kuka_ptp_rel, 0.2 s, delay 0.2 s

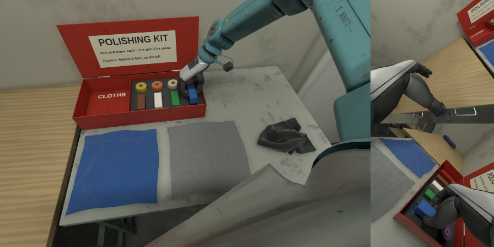R joints -66 142 22 75 -2 36 87, 523 -315 906, -5 -8 -100, 40 91 -9, 23, tips 15 27 124, 21 65 126, 4 66 126. L joints 65 117 -39 123 105 -66 16, 334 458 1198, 0 0 -100, -100 0 0, 96, tips 15 12 123, 21 -106 124, 4 -106 125. Torso joints 345. Base. Head -31 54. Camera 117 -38 1390, 50 -30 -81, -52 -85 0

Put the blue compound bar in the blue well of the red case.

R: PTP_REL {A1 -0.04, A2 0.07, A3 -0.08, A4 -0.08, A5 0.20, A6 0.04, A7 -0.13}
R: GRIP(8.8)
